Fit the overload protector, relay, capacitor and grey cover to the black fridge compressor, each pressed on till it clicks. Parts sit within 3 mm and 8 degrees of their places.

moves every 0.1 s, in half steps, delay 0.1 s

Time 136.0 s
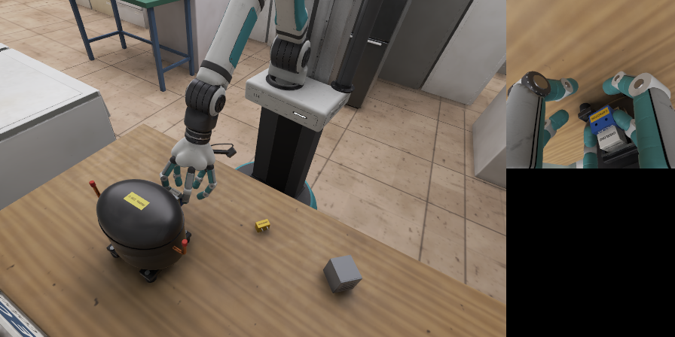C545 R467637365481594473451467419060t500462647i535488646m522530646r477531647l465488647e517512450

R499496502t500497500i503499500m492502498r509500497l497499500
R497496501t500499500i501500500m491501498r510500498l499500500
R499496502t500497500i504499500m493504498r508503498l496499500
R501498505t500499500i501500500m492503499r508502498l499500500
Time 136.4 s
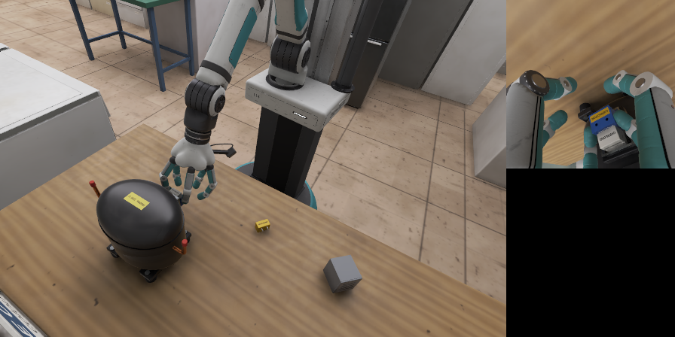C545 R467637365481595474451468419061t500460647i537488646m523531646r477531646l463488647e517512450

R501498505t500496500i504499500m495506499r506505499l496499500
R501498505t500499500i501500500m494503499r507503499l499500500
R503498507t500496500i504499500m496506499r504505499l496499500
R503498507t500499500i501499500m495504499r504503499l499500500
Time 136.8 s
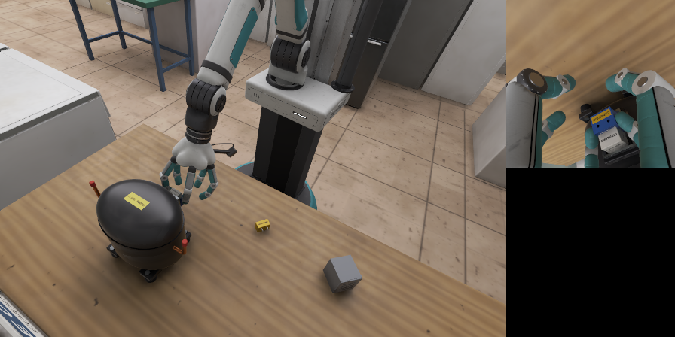C545 R467637366481594473451467419068t500458647i540487647m523535646r477534646l460487647e517512451

R502498508t500496500i504498500m498506500r502505499l496499500
R502500508t500499500i501499500m498503500r502503499l499499500
R502500508t500496500i504499500m500505500r500505500l496498500
R502500508t500494500i506498500m503507500r497507500l494498500
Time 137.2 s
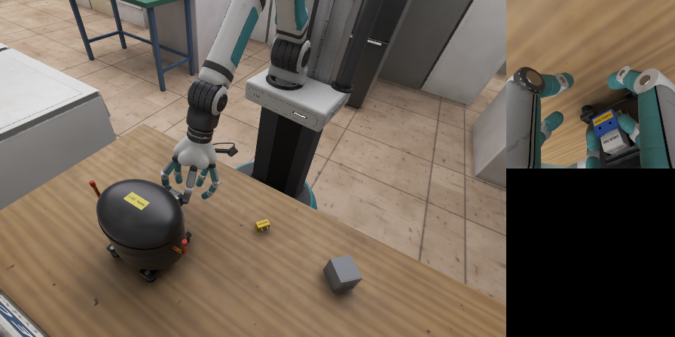C545 R468637367481594473451467419076t500454647i543486647m524540646r476539646l457486647e518511451

Rt500492500i508498500m505509500r495509500l492498500
R501498503m506506500r494506500l494498500
Rm505500500r494500501
Rm503497500r496497501
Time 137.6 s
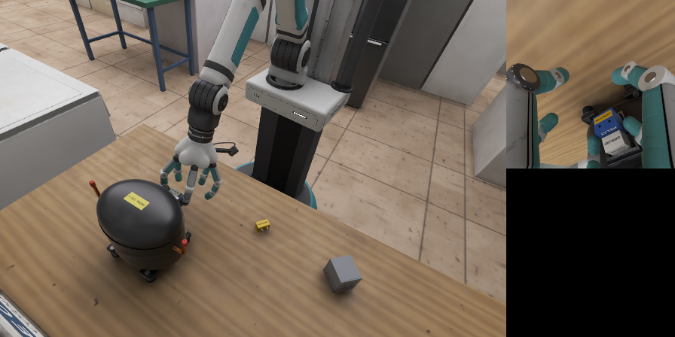C545 R468637368481594473451467419094t500447647i550484647m529548646r471547646l450484647e518511452

R500498504500498500500t500499500i502499500m502498500r498498500l498499500
R504506525502482504500t500497500i503499500m502500500r498500500l497499500
R507514546506462510500t500499500i502499500m501499500r499500500l499500500
R514512548506450513500t500496500i504499500m503502500r498503500l496499500
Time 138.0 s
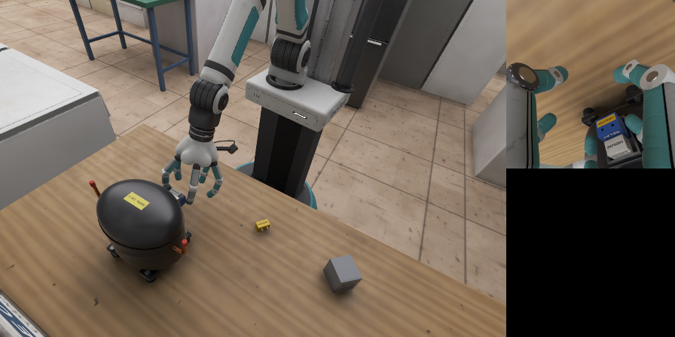C545 R469639371481594473460467414095t500445647i552483647m532545646r468545647l448483647e518511453

R516508535507444516500t500499500i501499500m501501500r499501500l499500500
R514504520509440517500t500496500i504499500m503504500r498503500l496499500
R511504509510442515500t500499500i501500500m501501500r499501500l499499500
R503502495506462510500t500496500i504499500m502504500r497504500l496498500
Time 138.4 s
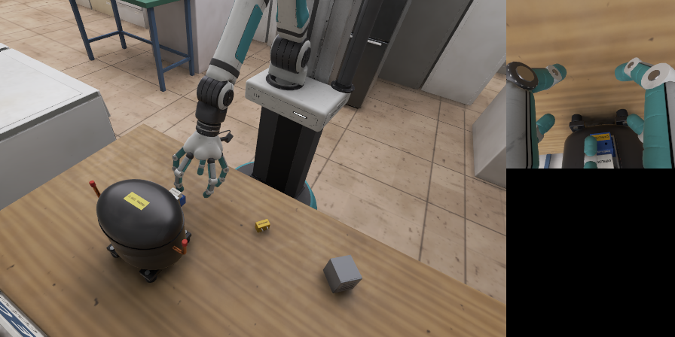C545 R472640377482594471504471404101t500442647i555482647m535547646r466547647l445482647e520509457

R495500485t500499500i501499500m501501500r499501500l498499500
R490500482t500496500i504498500m502503500r497503500l495499500
R490500485t500494500i506498500m503505500r496505500l494498500
R490498482r493510500
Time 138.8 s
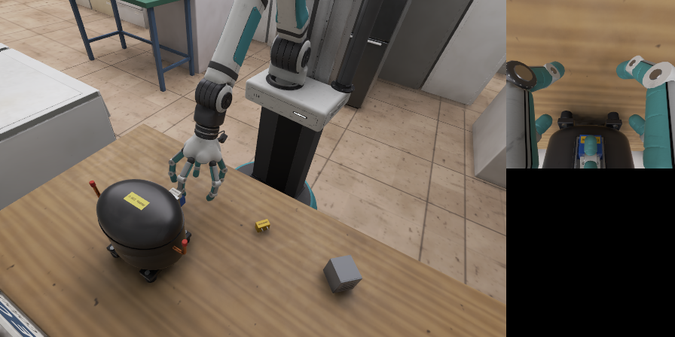C545 R471641374483594470515472405104t500437647i559480647m537551646r468544647l440480647e519510454

R486498480m502503500r490513500l497499500
R484500476r488517499
R485502475r484522499
R485504475r480527499
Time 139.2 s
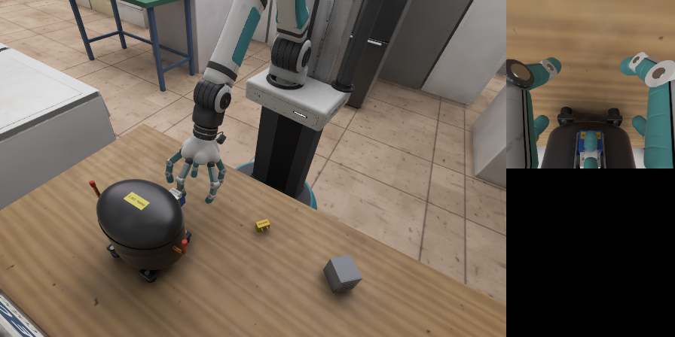C545 R470640372482593469516471406102t500434647i562480647m538553647r474536646l438479647e518510453

R482504475r477532498
R482504475r474536497
R483506474r470540495
R483506474r467544493
